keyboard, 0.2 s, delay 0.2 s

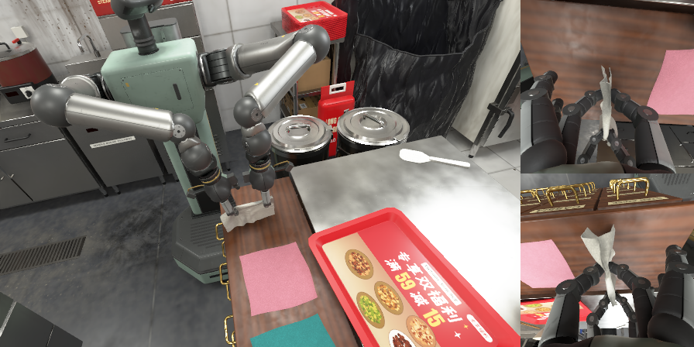R -155 657 565, 24 97 4, -18 1 98, 0, tips 0 -11 146, 23 88 141, 0 6 148, -23 86 141. L -56 657 588, 0 100 0, 19 0 -98, 0, tips 0 10 145, 23 -78 145, 0 -7 147, -23 -77 145. Camera 729, -7 67 73, 99 11 0

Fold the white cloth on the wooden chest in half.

R> a6 f1 s10 thumb 0 1 -1 index 0 -3 2 middle 0 -1 -1 ring 0 -2 1 L> a5 s11
